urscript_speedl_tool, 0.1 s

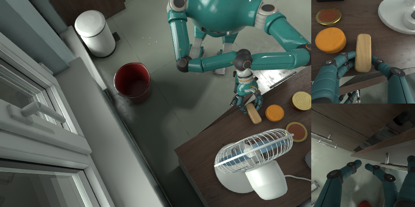R 348 1288 473, 9 85 -51, -58 -38 -73, 51, tips 0 -12 145, 12 99 131, -12 12 147. L 323 1068 316, 25 74 -62, -93 0 -37, 31, tips 0 25 146, 12 -24 147, -12 -23 147. Camera 1913, -9 94 31, 100 10 0

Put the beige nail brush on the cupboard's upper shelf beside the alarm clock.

speedl(in_tool([-0.204, -0.001, -0.104, 0.23, -0.16, -0.13]), a=5) # right
rq_move(146) # right
set_thumb([0.000, 0.000, 0.000]) # right
set_index([0.000, 0.000, 0.000]) # right
set_middle([0.000, 0.000, 0.000]) # right
speedl(in_tool([0.000, 0.001, 0.000, 0.00, 0.00, 0.00]), a=5) # left
rq_move(225) # left
set_thumb([0.000, -0.091, -0.056]) # left
set_index([0.000, 0.073, -0.036]) # left
set_middle([0.000, 0.074, -0.036]) # left
